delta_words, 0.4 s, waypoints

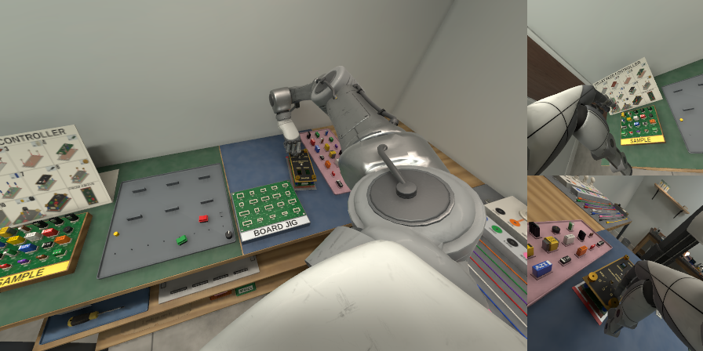R 126 584 662, 0 100 0, 40 0 -92, 14, tips 16 29 122, 18 72 124, 7 47 80, -11 44 71. L -599 225 108, 0 100 0, 63 0 -77, 104, tips 9 10 133, 25 -112 135, 6 -113 135, -11 -113 131. Base. Head -39 48. Camera 643, 0 75 66, 100 0 0

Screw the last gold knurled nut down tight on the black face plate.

R right 0 close 7t501505500i501495500m500500499r500500500 L right 0 B500500500 E501500
